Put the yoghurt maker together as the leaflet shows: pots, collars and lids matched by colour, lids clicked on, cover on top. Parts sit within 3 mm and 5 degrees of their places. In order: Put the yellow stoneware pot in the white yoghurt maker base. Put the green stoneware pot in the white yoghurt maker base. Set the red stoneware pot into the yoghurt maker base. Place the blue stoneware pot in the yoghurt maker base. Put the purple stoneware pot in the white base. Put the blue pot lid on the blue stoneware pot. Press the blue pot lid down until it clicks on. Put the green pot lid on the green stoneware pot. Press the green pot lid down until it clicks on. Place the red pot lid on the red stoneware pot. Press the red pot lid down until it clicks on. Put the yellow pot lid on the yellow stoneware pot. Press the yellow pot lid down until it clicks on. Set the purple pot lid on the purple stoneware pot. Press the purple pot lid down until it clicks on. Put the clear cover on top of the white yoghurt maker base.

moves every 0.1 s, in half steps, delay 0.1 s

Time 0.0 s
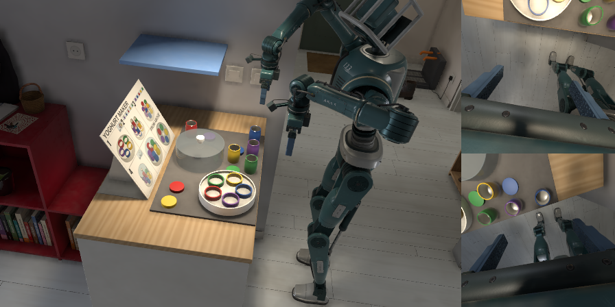C537 R551703621500600500521500598110e599614668 L568696531501600500521500598110e627643486

hold
B500501500
B500503500
B501506501
B501509502
B501513502
B501516502
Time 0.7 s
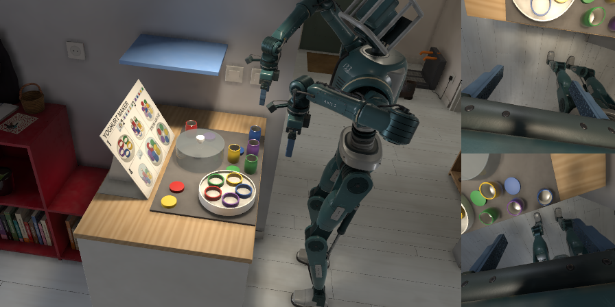C537 R550703618500600500521500598110e598614666 L567696528501600500521500598110e627643483

B502518502
B502521503
B502524503
B502526503
B503528504
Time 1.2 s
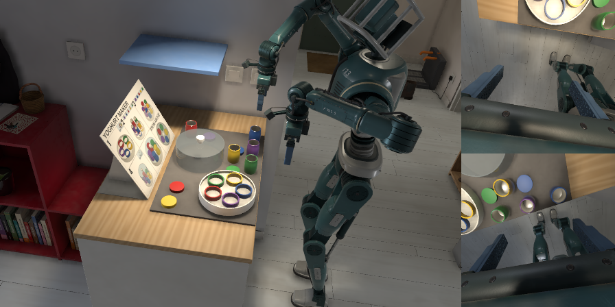C537 R547703607500600500520500598110e594614655 L565696517501600500520500598110e625643473

B503530504
B503532504
B503534504
B503535505
B503535505
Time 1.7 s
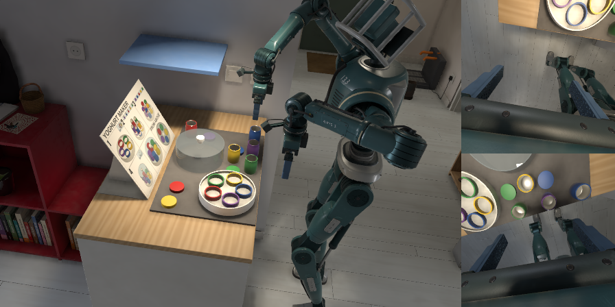C537 R542703589500600500519500598110e588614637 L561696499501600500519500598110e622643456

B503537505
B503538505
B504539505
B504538505
B503538505
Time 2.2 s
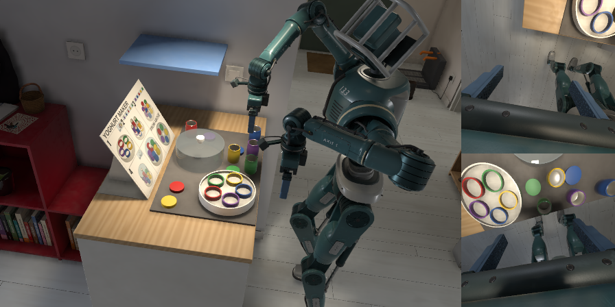C537 R536703566500600500517500599110e582614616 L557696478501600500517500599110e619643435

B503538505
B503538505
B503536505
B504536505
B504534505
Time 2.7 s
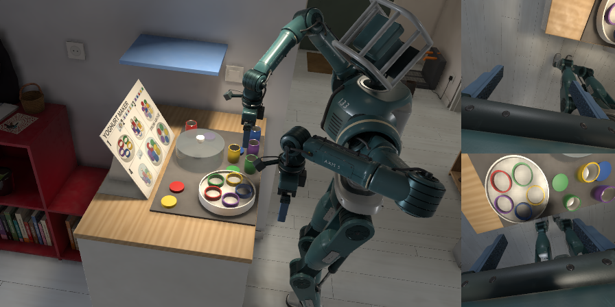C537 R530703542500600500515500599110e574614590 L553697453501600500515500599110e615643410

B503532504
B502531504
B502530504
B503528504
B503524503
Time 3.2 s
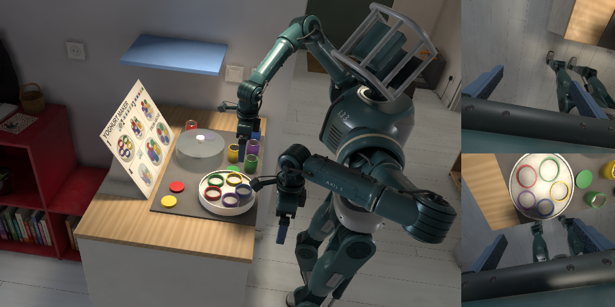C537 R526703524500600500513500599110e570614576 L551696437501600500513500599110e614643397

B502522503
B501519503
B501517502
B501514502
B501511501
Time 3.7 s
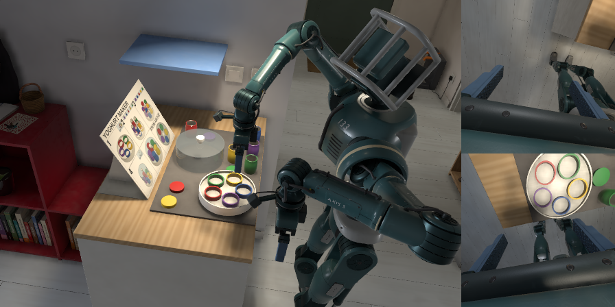C537 R524703512500600500512500599110e567614564 L549696424501600500512500599110e613643385

B501508501
B501505501
hold
hold
hold
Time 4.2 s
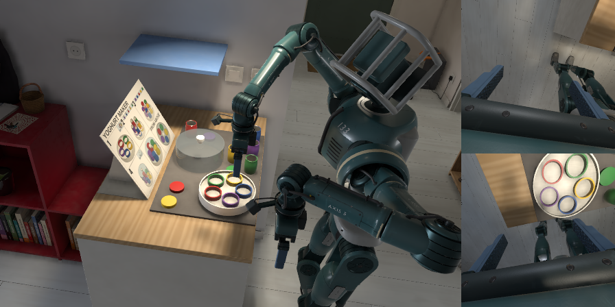C537 R523703507500600500512500599110e566614560 L548697420501600500512500599110e612643381

R500504500 L500504500
R500514500e500514500 L500514500e500514500
R500530500e500530500 L500530500e500532500
R500542500e500540500 L500542500e500540500
R500550500e496544498 L500550500e500540500
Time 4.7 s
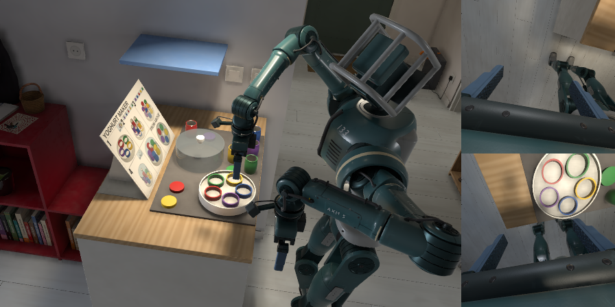C537 R523706508500600500512500599110e566618560 L548700420501600500512500599110e612646381

R500546500e498544499 L500546500e500540500
R500542500e500542500 L500542500e500542500
R500542500e500542500 L500542500e500542500
R500542500e500542500 L500542500e500542500
R498540499e500542500 L500540500e500542500
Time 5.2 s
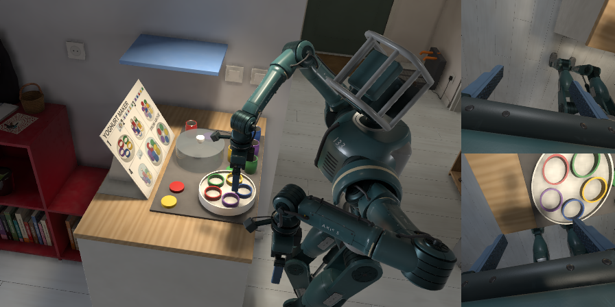C537 R523720508500600500512500599110e565632559 L548714420501600500512500599110e612660381

R500540500e500540500 L500540500e500542500
R500538500e500538500 L500538500e500540500
R500528500e504534502 L500530500e500538500
R500514500e504522502 L500514500e500526500
hold
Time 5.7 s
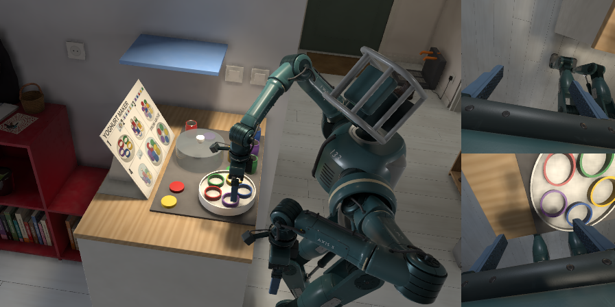C537 R523730508500600500512500599110e566641560 L548724420501600500512500599110e612670381

hold
hold
R500502500
hold
E489498
E465493
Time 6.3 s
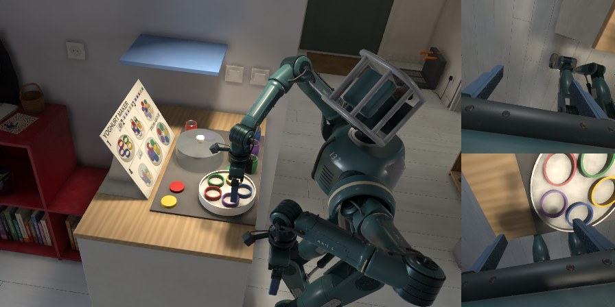C537 R523730508500600500512500599110e566641560 L548724420501600500512500599110e612670381

E433487
E401481
E376477
E364474
E365474
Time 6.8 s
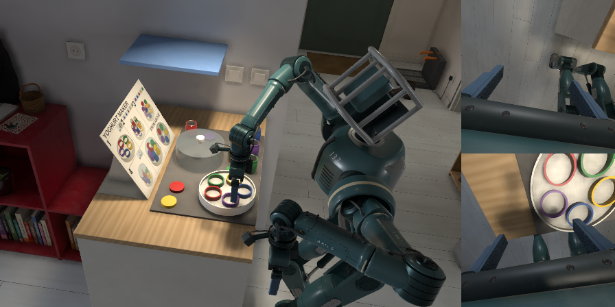C537 R523730508500600500512500599110e566641560 L548724420501600500512500599110e612670381

E379477
E405482
E440489
hold
hold
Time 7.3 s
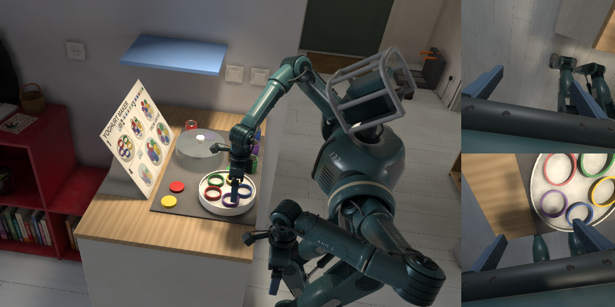C537 R523730508500600500512500599110e566641560 L548724420501600500512500599110e612670381

hold
hold
hold
hold
R500502526500500500460e494504532
R500506555500502500460e495502558
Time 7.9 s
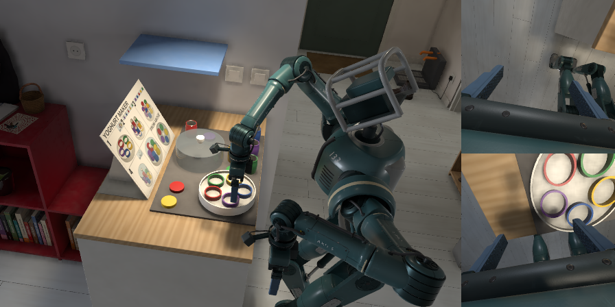C537 R523730508500600500511500599110e566641560 L548724420501600500512500599110e612670381

R500508581500504500460e503496572
R502510596500504500467e504502590
R503510600e499518610
R501510602500502500500e501534616
R501510604500504500500e510540615
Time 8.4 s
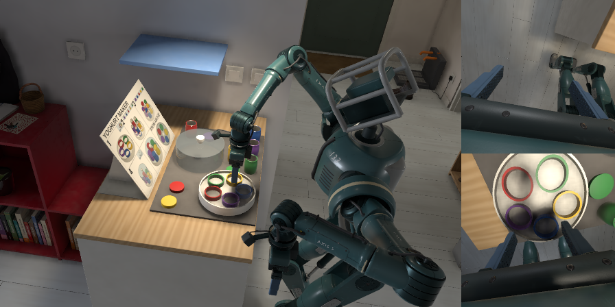C537 R523732532500600500514500599070e565643582 L548724420501600500512500599110e612670381

R501510604500504500500e518542605
R501510604e525542598
R501510602502504499500e531546592
R501510602e535552587
R499512603501504502500e542550580
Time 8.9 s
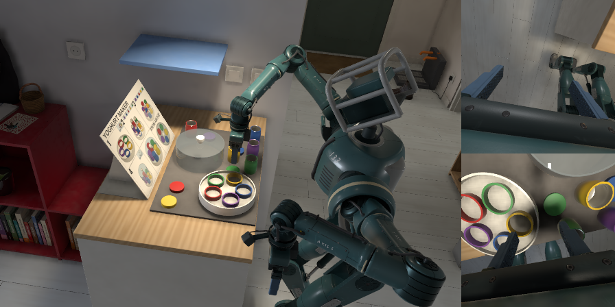C537 R524735561500600500518500598068e571655612 L548724420501600500512500599110e612670381

R500512600e547538565
R502510596500502500500e547540558
R502506577502504499500e535538544
R500506555e523522525
R498502527
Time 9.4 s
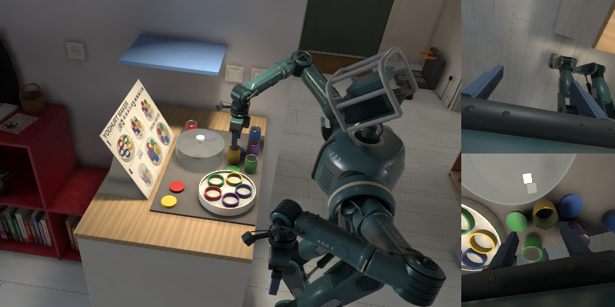C537 R525738586500600500521500598068e583668630 L548724420501600500512500599110e612670381

R500500507500500500500
hold
hold
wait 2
R499498498
hold
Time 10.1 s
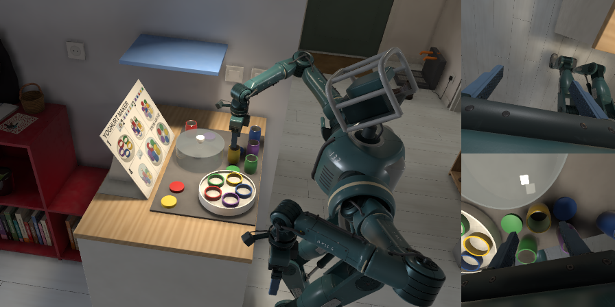C537 R525738588500600500521500598068e585668631 L548724420501600500512500599110e612670381

R499500498
hold
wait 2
R499520503
R499542503
R499554503
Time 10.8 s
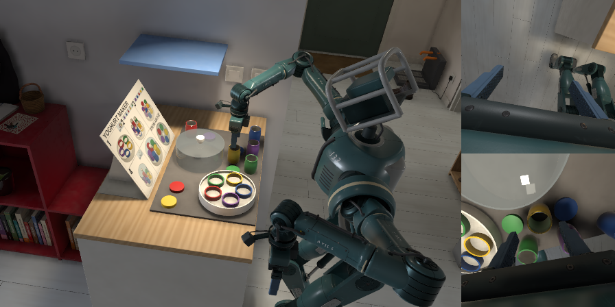C537 R524740588500600500521500598068e584669631 L548724420501600500512500599110e612670381

R499552503e493532507
R498546501e492532505
R500534500
R500518500
hold
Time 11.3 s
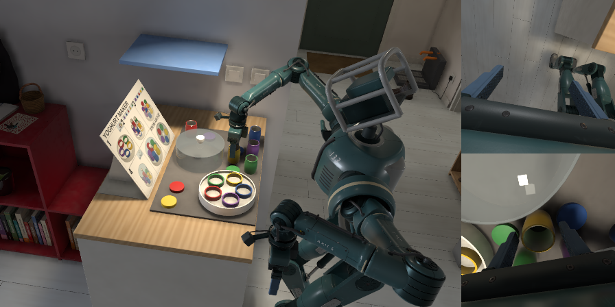C537 R524753589500600500521500598068e582676632 L548724420501600500512500599110e612670381

hold
R500500500500500500469
hold
hold
hold
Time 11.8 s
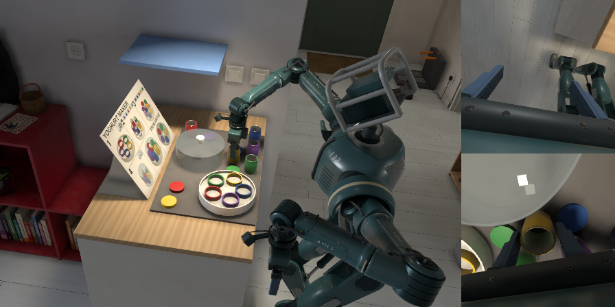C537 R524754589500600500521500598049e582676632 L548724420501600500512500599110e612670381

hold
hold
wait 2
R499466491
R500432478
R502426448500502500500
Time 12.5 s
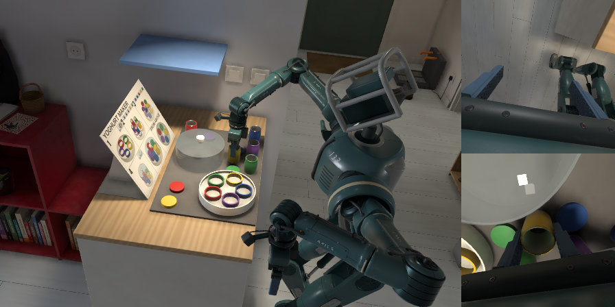C537 R524751588500600500521500598048e582675632 L548724420501600500512500599110e612670381

R503442420500506500500
R501462402502506499500e454462451
R501478395500506500500e448466441
R502484392500506500500e449472435
R502488396499506498500e452476433
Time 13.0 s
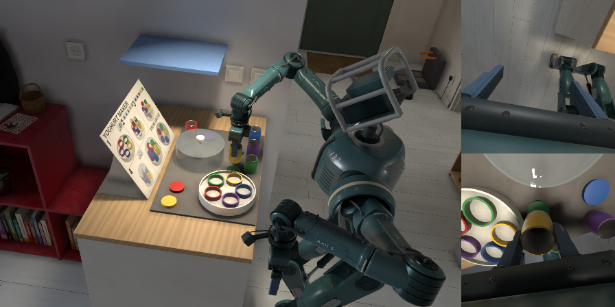C537 R524737566500600501525499597048e573666621 L548724420501600500512500599110e612670381

R501500416497506499500
R501514442498504501500
R499512472
hold
R500500500
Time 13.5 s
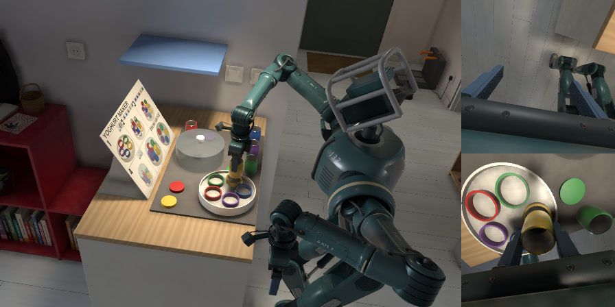C537 R524737547500600500529500596048e563663608 L548724420501600500512500599110e612670381

hold
hold
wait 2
R499498503
hold
hold
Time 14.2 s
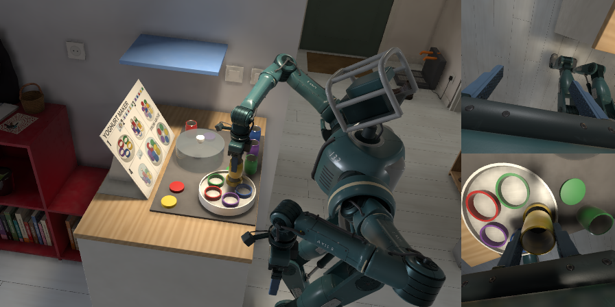C537 R524737547500600500529500596048e563663608 L548724420501600500512500599110e612670381

hold
R499506498
R497514499
R497520499
R500524500
R500524500
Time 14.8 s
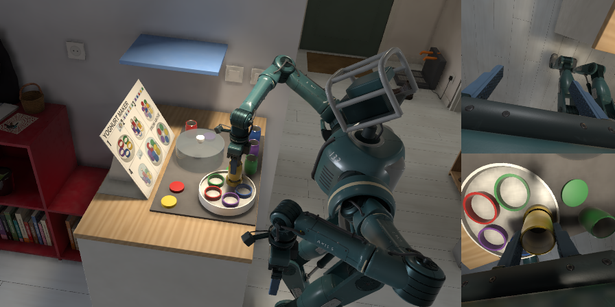C537 R524741547500600500529500596048e562664608 L548724420501600500512500599110e612670381

R500522500
R500516500
R501512502500500500513
hold
R500500500
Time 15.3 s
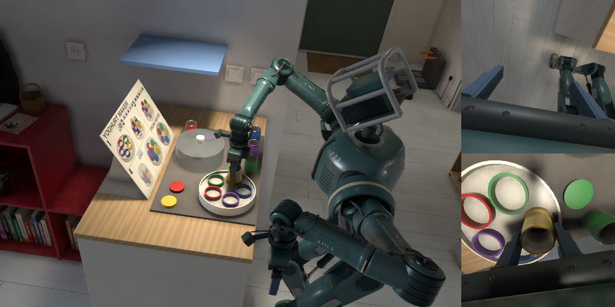C537 R524746547500600500529500596061e561667608 L548724420501600500512500599110e612670381

hold
hold
hold
R500476500
R501450502
R506432510
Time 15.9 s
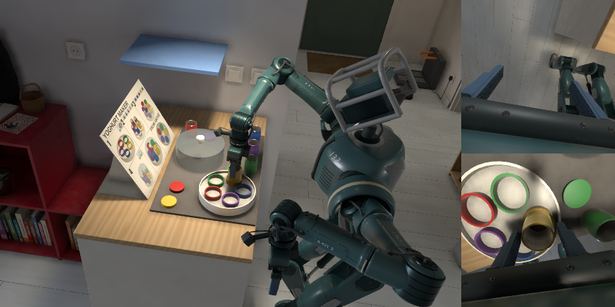C537 R524740547500600500529500596061e563665609 L548724420501600500512500599110e612670381

R516426521500502500500e534464519
R529444545500504500500
R543472567500506500507
R548496578502508499500
R548510578502508499500
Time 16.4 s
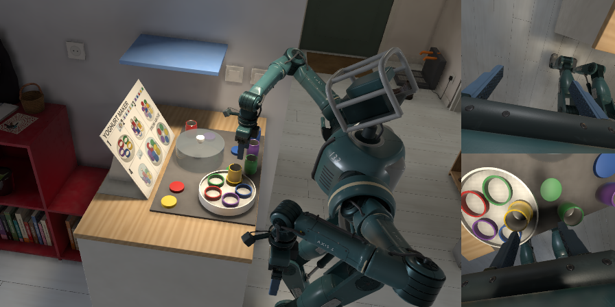C537 R533728561499600500533500594068e576661621 L548724420501600500512500599110e612670381

R544532569500506500500e557524556
R537552557500506500500
R522558534
R508554516
R503532505
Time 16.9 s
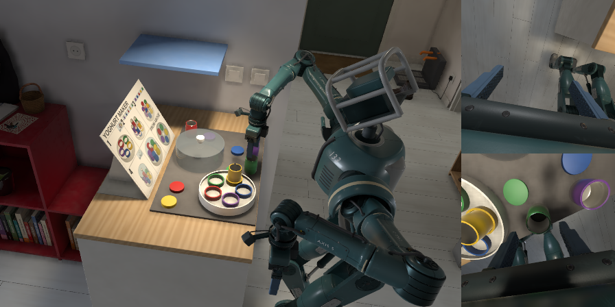C537 R541741573500600500537500593068e586669632 L548724420501600500512500599110e612670381

R500510500
hold
hold
R499516498
R498532497
R500540496
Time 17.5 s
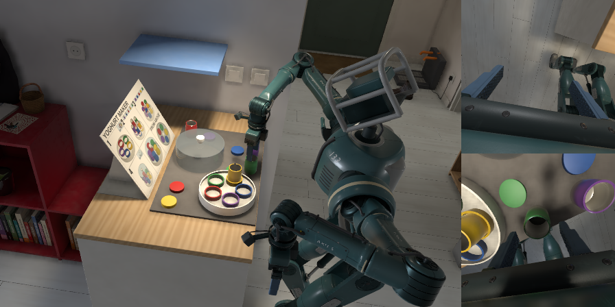C537 R541743573500600500537500593068e585670632 L548724420501600500512500599110e612670381

R499540498
R500532500e490508495
R500524500e492504495
Re496504498
R500504500
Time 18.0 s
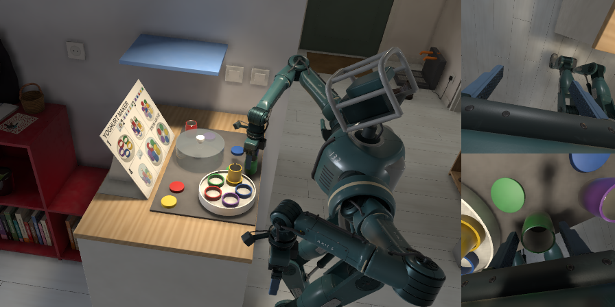C537 R541753573500600500537500593068e582673631 L548724420501600500512500599110e612670381

hold
R500500500500500500469
hold
hold
hold
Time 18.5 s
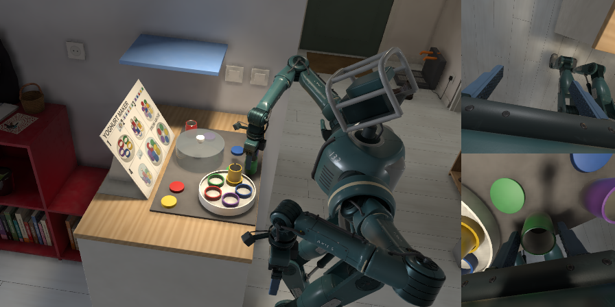C537 R541753573500600500537500593053e582673631 L548724420501600500512500599110e612670381

hold
hold
hold
hold
R499466498
R494432494
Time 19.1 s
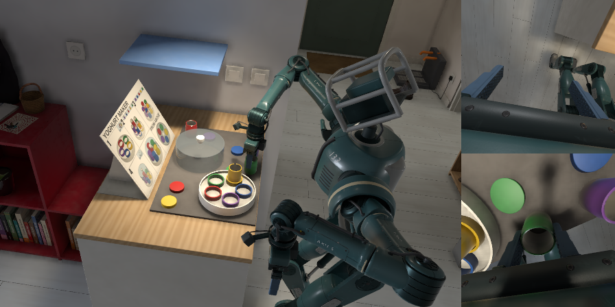C537 R541751573500600500537500593048e582672631 L548724420501600500512500599110e612670381

R483414485500502500500e503460486
R473410477500504500500e492452472
R461418466500506500500
R449428454500508500500
R439442446500510500500
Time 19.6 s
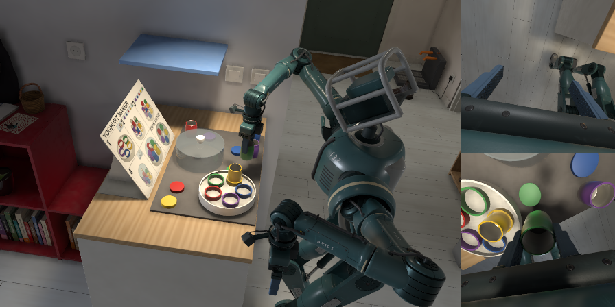C537 R533730566500600500541500591048e581663626 L548724420501600500512500599110e612670381

R432452439500510500500
R429462438500510500500
R429470438500510500500
R431490440498510501500e451496424
R435518444498510501500
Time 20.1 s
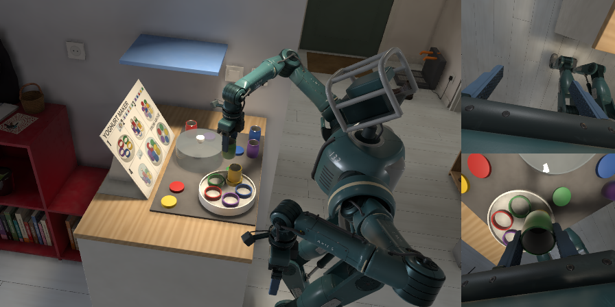C537 R514719550501600500549499587048e566658607 L548724420501600500512500599110e612670381

R458556465
R480582487
R494578499
R500554500
R501530502
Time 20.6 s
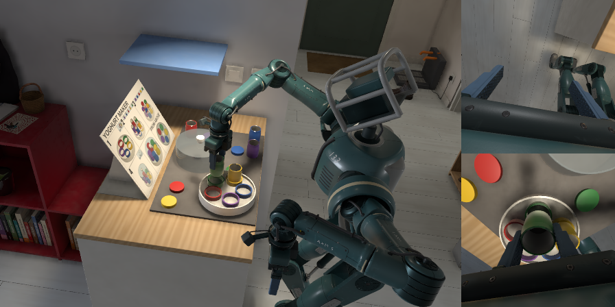C537 R507736543500600500552500585048e556666598 L548724420501600500512500599110e612670381

R501508502500502500500
hold
R500498500
R500500500
R500506500
R500514500
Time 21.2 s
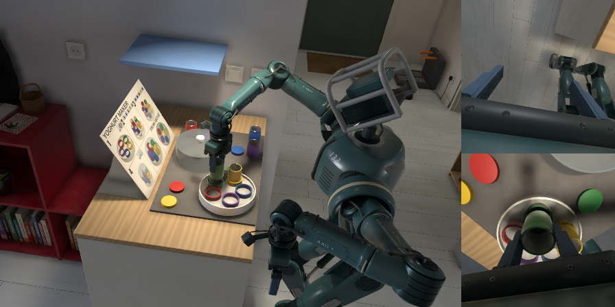C537 R507737543500600500553500585048e556666598 L548724420501600500512500599110e612670381

R500520500e497502495
R500524500
R500524500
R500522500
R500516500
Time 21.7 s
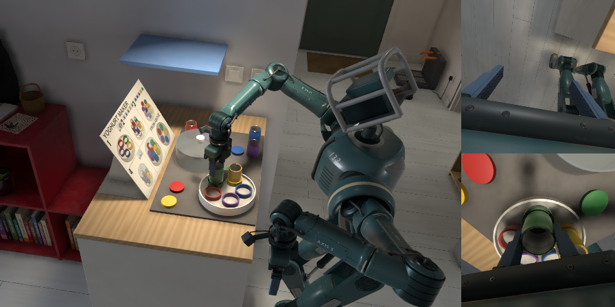C537 R507743543500600500553500585048e555668597 L548724420501600500512500599110e612670381

R500510500500500500513
hold
R500502500
hold
hold
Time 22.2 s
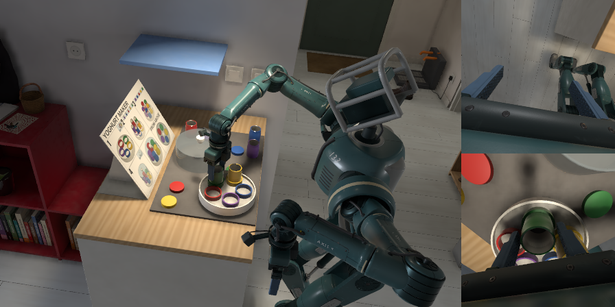C537 R507745543500600500553500585061e555669597 L548724420501600500512500599110e612670381

hold
R500472500
R499444503
R493426519502504503500
R484424539504512507500
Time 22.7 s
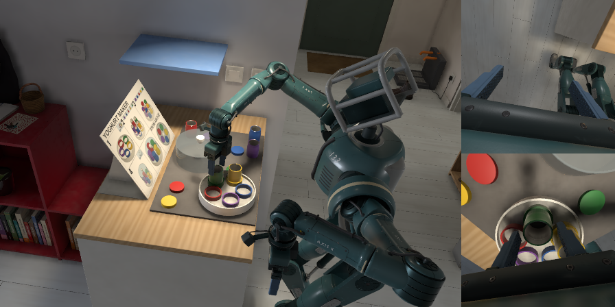C537 R506738544500600500553500585061e556667598 L548724420501600500512500599110e612670381

R474452567506520510500e524472523
R466488588509526511507
R464508599512528511500
R462514600513530513500
R462512600513530513500
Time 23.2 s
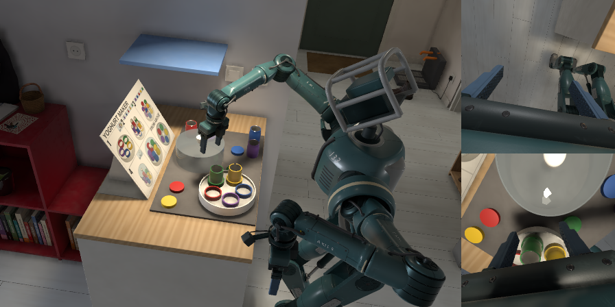C537 R498730566491599510570500571068e562662605 L548724420501600500512500599110e612670381

R462512600512528511500
R463512602514528510500
R463512602515528509500
R464512599515528509500e494524509
R465512601515530509500e490528506
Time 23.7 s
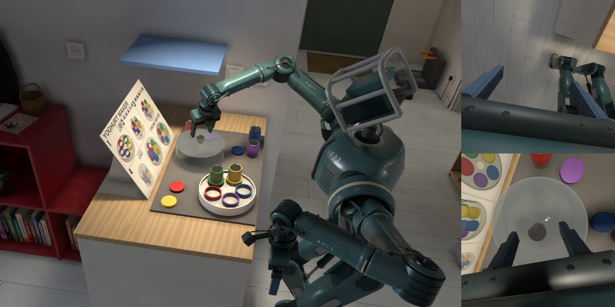C537 R487734597486595528589499547068e563667610 L548724420501600500512500599110e612670381

R465510601515528509500e486534504
R467510600517528508500e481536496
R467512600518530505500e475534480
R468514594517528504500
R474520571512520504500
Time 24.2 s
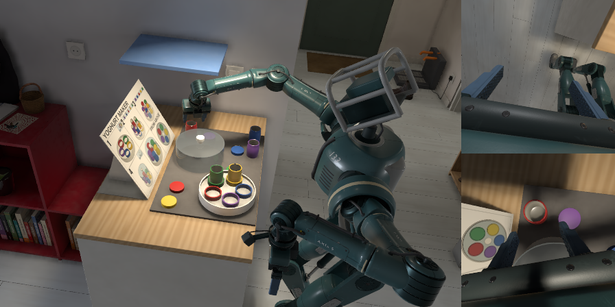C537 R479737622490589544597500522068e559674609 L548724420501600500512500599110e612670381

R484524546509512503500e481540486
R492516522
hold
R499500498500500500500
hold
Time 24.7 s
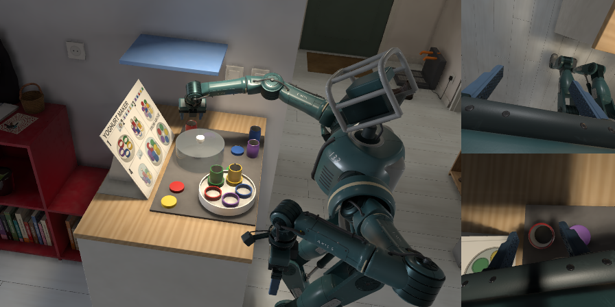C537 R476741631493586550599500515068e555682605 L548724420501600500512500599110e612670381

hold
hold
hold
R501516497
R503532493
R502544496
